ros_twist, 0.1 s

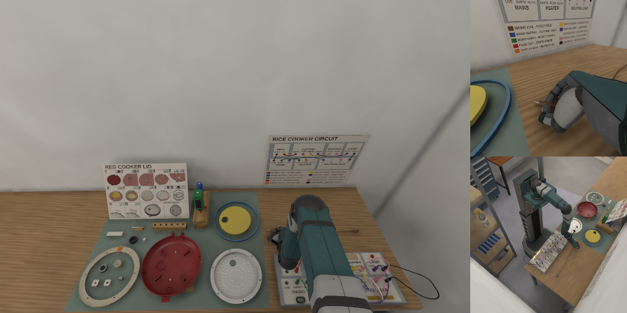R 605 54 -1, 46 53 -72, 76 -66 0, 1, tips 18 33 107, 19 54 109, 7 45 64. Base. Camera 23 182 1015, 74 8 -66, 10 -99 0

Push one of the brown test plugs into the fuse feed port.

twist: {linear: {x: 0.000, y: 0.009, z: 0.085}, angular: {x: -0.15, y: -0.10, z: 0.12}}
gripper: {position: 0.000}
thumb: {thumb_x: 0.000, thumb_y: 0.000, thumb_z: 0.000}
index: {index_x: 0.000, index_y: 0.000, index_z: 0.000}
middle: {middle_x: 0.000, middle_y: 0.000, middle_z: 0.000}
cmd_vel: {linear: {x: 0.000, y: 0.000}, angular: {z: 0.00}}
